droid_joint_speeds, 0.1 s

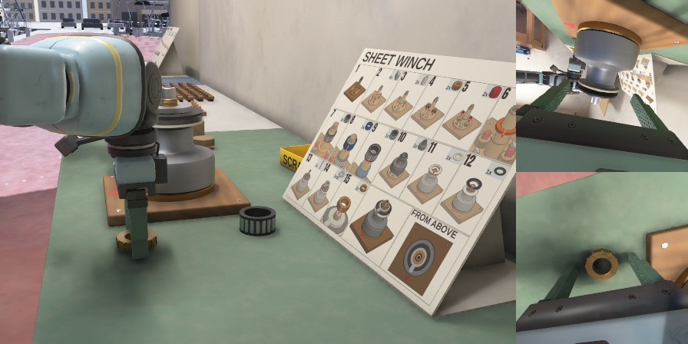R joints 125 45 -98 107 -90 83 -119, 504 -208 815, 0 0 -100, -1 100 0, 92. L joints 82 45 -48 102 119 -44 -53, 562 86 935, 20 -96 -20, 98 20 0, 110. Torso joints 322. Base. Camera 459 -929 1110, 29 92 -27, 96 -29 1

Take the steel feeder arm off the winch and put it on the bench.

[0.00, 0.00, 0.00, 0.00, 0.00, 0.00, 0.00, 0.12, 0.00, 0.00, 0.00, 0.00, 0.00, 0.00, 0.00, 0.00, 0.000, 0.000, 0.000, 0.00]
